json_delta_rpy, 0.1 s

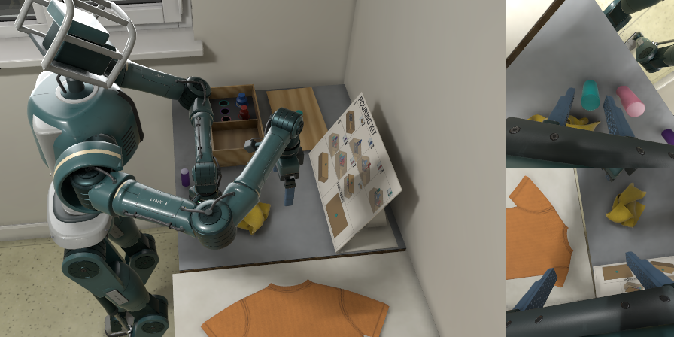R 501 -209 319, 0 0 -100, 0 100 0, 110. L 316 -82 54, 0 0 -100, -52 85 0, 47. Base. Camera 206 -1177 1421, 15 68 -72, 98 -20 1

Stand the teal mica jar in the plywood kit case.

{"left": {"position": {"x": 0.2, "y": 0.0, "z": -0.5}}}
